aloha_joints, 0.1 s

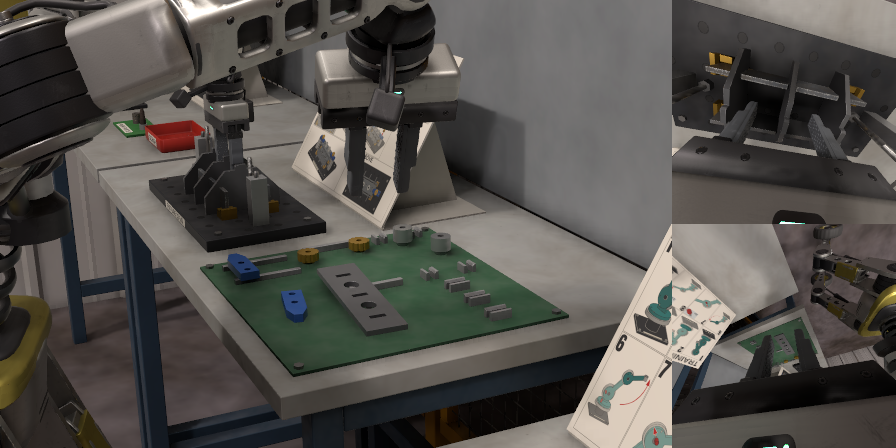R joints 138 65 -121 98 -48 90 -63, 399 -279 1128, -4 40 -92, -100 -8 1, 30. L joints 66 105 -85 84 -82 73 -4, 247 636 897, 0 0 -100, -30 95 0, 72. Torso joints 409. Base. Camera 294 -1198 1395, 7 95 -32, 100 -8 -4
[1.146, 1.833, -1.476, 1.468, -1.424, 1.269, -0.078, 0.66, 2.401, 1.137, -2.108, 1.712, -0.842, 1.578, -1.095, 0.27, 0.409, 0.000, 0.000, 0.000]

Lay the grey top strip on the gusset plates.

[1.194, 1.848, -1.454, 1.479, -1.443, 1.336, -0.073, 0.66, 2.401, 1.138, -2.108, 1.713, -0.842, 1.578, -1.095, 0.27, 0.410, 0.000, 0.000, 0.000]
